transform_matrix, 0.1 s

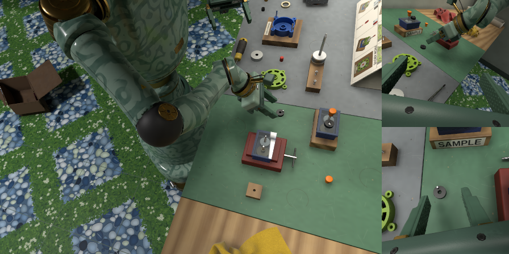R 487 -64 57, 61 20 -76, 31 -95 0, 48. L 274 151 161, 57 -79 -23, -79 -61 10, 110. Base. Camera 577 -579 798, -34 41 -84, 89 42 -16
right matrix: 0.726 0.311 0.613 0.487 0.241 -0.950 0.198 -0.064 0.644 0.004 -0.765 0.057; gripper: 0.048
left matrix: 0.219 -0.789 0.574 0.274 -0.125 -0.606 -0.785 0.151 0.968 0.100 -0.232 0.161; gripper: 0.110
base: 0.000 0.000 0.000

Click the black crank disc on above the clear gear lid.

right matrix: 0.683 0.453 0.573 0.485 0.343 -0.891 0.296 -0.057 0.645 -0.005 -0.764 0.052
left matrix: 0.219 -0.789 0.574 0.274 -0.126 -0.606 -0.785 0.151 0.968 0.100 -0.232 0.162
